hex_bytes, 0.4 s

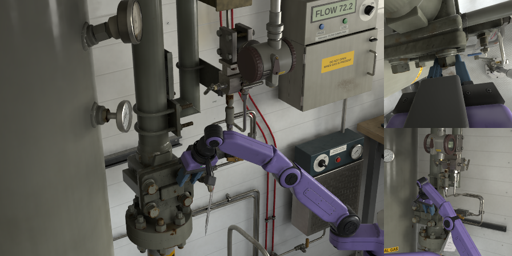R -45 976 1581, -36 85 38, 85 14 51, 31. Camera 2285, -1 46 89, 100 3 0

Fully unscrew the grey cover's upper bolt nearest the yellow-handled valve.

81A7EC7AB7F58007FB8B6
